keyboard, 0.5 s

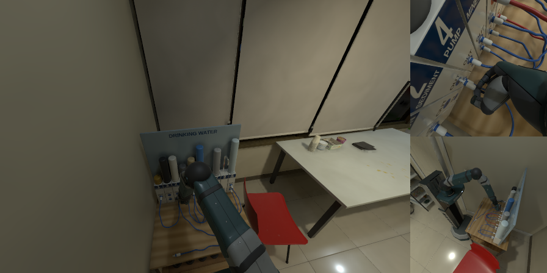R -192 894 566, -75 61 26, 66 73 18, 0, tips 18 37 106, 19 52 108, 7 46 62. Camera 1775, 0 54 84, 100 0 0

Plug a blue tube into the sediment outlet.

> a1 w4
